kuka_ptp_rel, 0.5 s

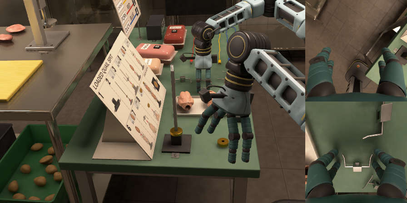R joints 118 62 -124 102 -80 79 -55, 471 -315 18, 0 0 -100, 2 -100 0, 81, tips 19 -49 131, 19 49 131, -19 49 131, -19 -49 131. L joints 133 66 -102 121 -81 108 -5, 408 300 213, 24 24 -94, 57 -82 -7, 112, tips 19 66 131, 19 -66 131, -19 -66 131, -19 66 131. Torso joints 510. Base. Camera 419 941 729, 18 -83 -53, -98 -16 -9

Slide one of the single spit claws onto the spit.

R: PTP_REL {A1 -0.01, A2 0.43, A3 -0.07, A4 0.00, A5 -0.18, A6 0.04, A7 -0.36}
R: GRIP(81.7)
